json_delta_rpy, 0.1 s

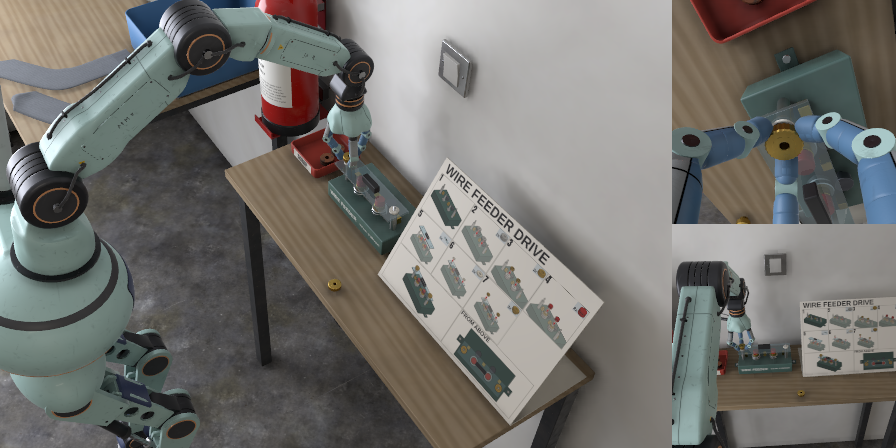R 594 4 117, 1 -1 -100, 67 -75 1, 20, tips 0 -18 146, 16 9 146, -14 11 146. Base. Camera -75 -1178 1361, 32 60 -73, 88 -47 1

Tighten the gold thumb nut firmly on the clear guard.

{"arm": {"rotation": {"roll": 0.0, "pitch": -0.3, "yaw": -11.9}, "grip": 0.04, "index": {"index_x": 0.0, "index_y": 1.2, "index_z": 0.0}}}
